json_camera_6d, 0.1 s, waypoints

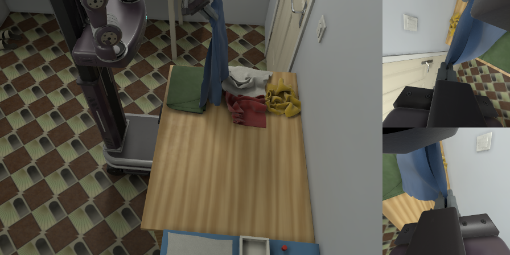R 89 -436 1318, 68 46 56, 72 -32 -61, 9. L 105 -548 1394, 69 47 56, -73 41 55, 5. Base. Camera 2140, -1 -57 -83
{"right": {"position": [0.089, -0.436, 1.318], "rotation": [0.101, -0.824, 0.558, 0.722, -0.325, -0.610], "gripper": 0.009}, "left": {"position": [0.105, -0.548, 1.394], "rotation": [-0.027, 0.784, -0.620, -0.727, 0.410, 0.551], "gripper": 0.005}, "base": [0.000, 0.000, 0.000]}

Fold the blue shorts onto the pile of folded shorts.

{"right": {"position": [0.086, -0.431, 1.327], "rotation": [0.105, -0.821, 0.561, 0.705, -0.336, -0.625], "gripper": 0.005}, "left": {"position": [0.103, -0.543, 1.403], "rotation": [-0.030, 0.778, -0.627, -0.710, 0.425, 0.561], "gripper": 0.005}, "base": [0.000, -0.001, 0.000]}
